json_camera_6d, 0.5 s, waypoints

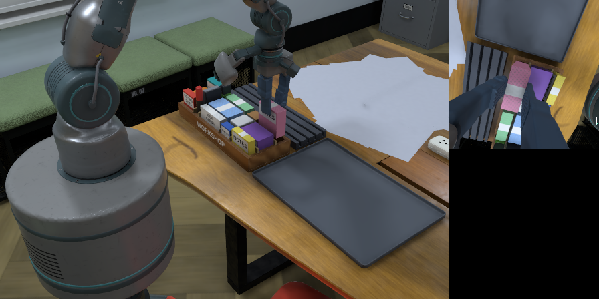R 113 -108 1286, 2 81 58, -83 34 -44, 30. Base. Camera 1556, -3 -81 -58
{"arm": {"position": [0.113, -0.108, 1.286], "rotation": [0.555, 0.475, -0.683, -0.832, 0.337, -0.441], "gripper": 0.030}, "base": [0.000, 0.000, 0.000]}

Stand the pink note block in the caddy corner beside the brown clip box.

{"arm": {"position": [0.111, -0.100, 1.292], "rotation": [0.555, 0.474, -0.683, -0.832, 0.339, -0.440], "gripper": 0.026}, "base": [0.000, 0.000, 0.000]}
